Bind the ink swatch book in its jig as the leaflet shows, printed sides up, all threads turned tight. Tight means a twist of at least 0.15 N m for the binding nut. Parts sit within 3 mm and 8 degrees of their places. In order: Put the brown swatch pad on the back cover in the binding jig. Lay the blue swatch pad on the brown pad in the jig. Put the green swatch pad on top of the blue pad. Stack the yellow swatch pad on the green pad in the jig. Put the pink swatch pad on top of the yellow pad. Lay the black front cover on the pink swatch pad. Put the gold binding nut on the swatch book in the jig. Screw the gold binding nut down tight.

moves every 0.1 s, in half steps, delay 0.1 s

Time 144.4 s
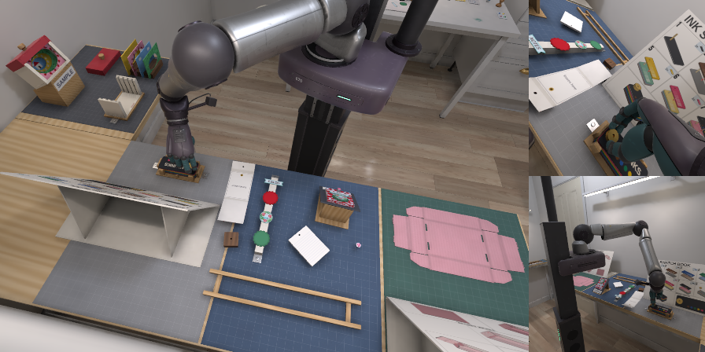C556 R451681382500600500517500401018t515530625i524562626m507563626r490541566l479539560e479569357

R503500501500508500500t501512496m499494497l501500497
R503498501500524500500t501510498i499495499r500500497
R503498501500548500500t500507498i499496499m500497499r500500497l501501497
R500498500500580500500
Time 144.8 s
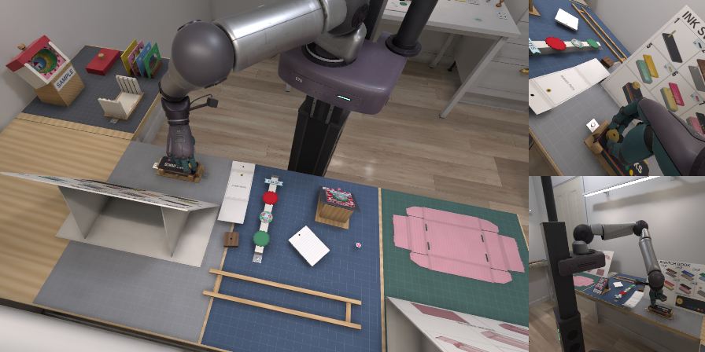C556 R451682382500600500506500400016t514531624i524561625m506562625r490541562l479539556e478568357

R500498500500608500500t501507498r500500497
R501498502501628502500r500500497l500500498e515448493
R501498502501638502500
R501498504500642500500r500501497l500500498e537450471
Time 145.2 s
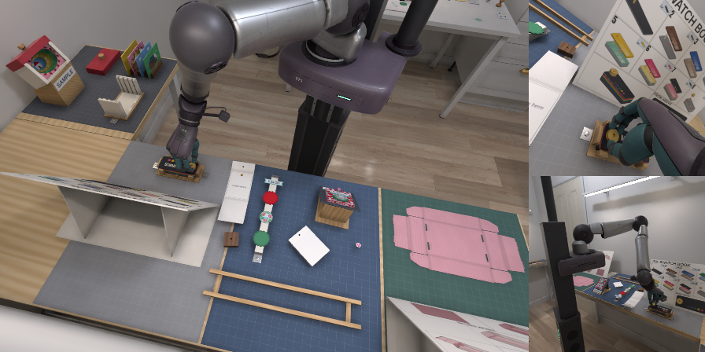C556 R451682382500600500452500412016t514531624i524561625m506562625r491540560l479540554e479562357

R501498504500642500500t501509498i499495499m500496499l500501498
R502498506500638500500t502511498
R501498504501632502500t502512497i499494498m500496499r499501499
R503500503501626502500r499501499l500501499
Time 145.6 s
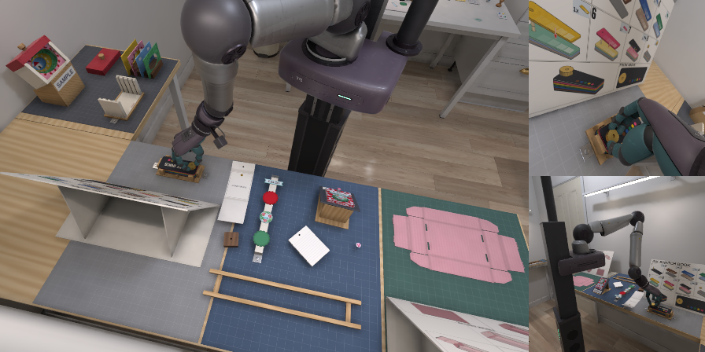C556 R451681382500600500402500482015t514530624i524560626m506561625r490542557l479541551e488553350

R503500503501618502500
R503500503500610500500r500501499e612520422
R503500503500604500500t501510497i498495499m500497499
R503500501500604500500t501509498i498496499m500498499
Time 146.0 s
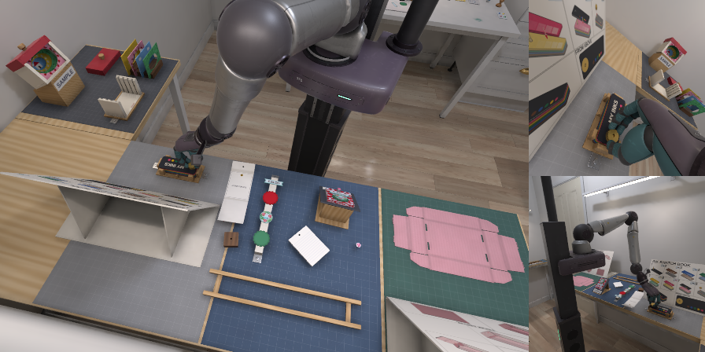C556 R451682382500600500408500538015t515530624i525560625m506561625r490542556l478542551e499552342

R502502499500608500500t501510497e648614425
R501502497498620501500t501512497i499494498m500497499e618624448
R501500497500630500500
R500500500502642499500
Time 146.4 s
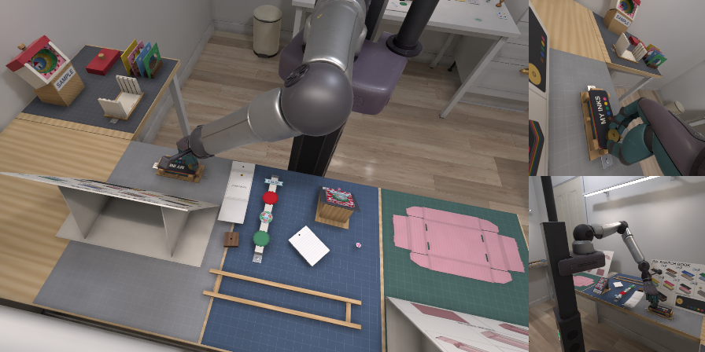C556 R451682382500600499448501586015t515531624i524561626m506561625r490543556l478542551e521566330

R501500502502646499500t501511497i498493498m500495498
R501500504502650499500
R499500504501650497500
R499500504501652497500
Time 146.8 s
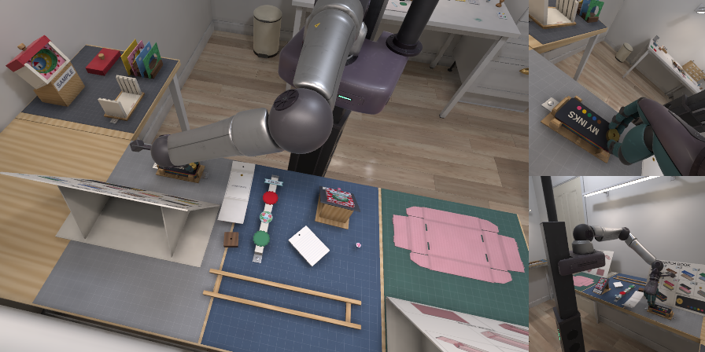C556 R451682381499600499528501596015t514531624i524561626m506561625r490543556l478542551e518578331

R499500504501648496500e371506569
R499500504499640498500e387506568
R499500504499624498500e410504560
R499500504499598498500
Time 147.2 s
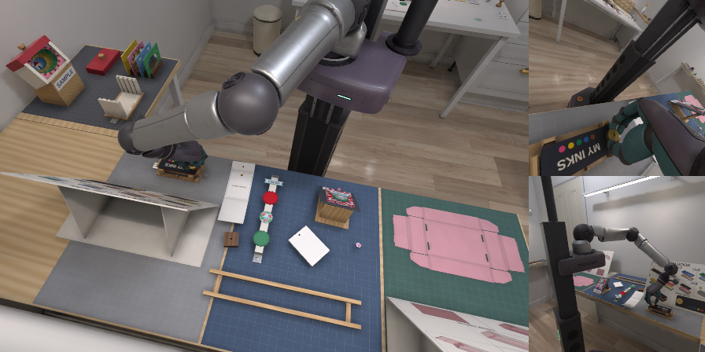C556 R451682382499600501593500537015t514531624i524561626m506561625r490543556l478542551e494580343

R499500504497570499500
R499498504497540499500
Rt502507498i499495498m500497499
R501500504500506500500
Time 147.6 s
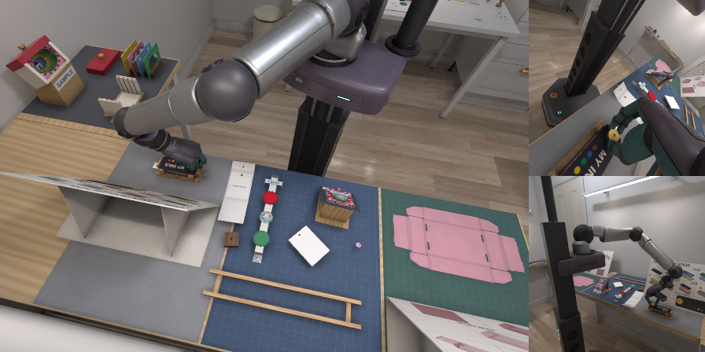C556 R451682382500600500600500508015t513531624i524561626m506562625r490543556l478542551e488579347

hold
hold
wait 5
R503500501500484500500t502505499i499497499m500498499
R503500501500466500500t500501500i500499500m500499500
